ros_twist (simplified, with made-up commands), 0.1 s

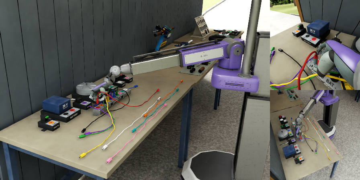R 807 472 72, -23 60 -76, 97 19 -14, 0, tips 16 37 104, 20 59 105, 7 32 69, -8 29 63, -17 31 55. Base. Camera 110 1986 805, 27 -89 -37, -96 -29 1

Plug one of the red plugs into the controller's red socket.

twist: {linear: {x: -0.001, y: 0.000, z: -0.019}, angular: {x: 0.00, y: 0.00, z: 0.00}}
gripper: {position: 0.000}
thumb: {thumb_x: 0.000, thumb_y: 0.000, thumb_z: 0.000}
index: {index_x: 0.003, index_y: -0.007, index_z: -0.011}
middle: {middle_x: 0.000, middle_y: 0.000, middle_z: 0.000}
ring: {ring_x: 0.000, ring_y: 0.000, ring_z: 0.000}
little: {little_x: 0.000, little_y: 0.000, little_z: 0.000}
cmd_vel: {linear: {x: 0.000, y: 0.000}, angular: {z: 0.00}}
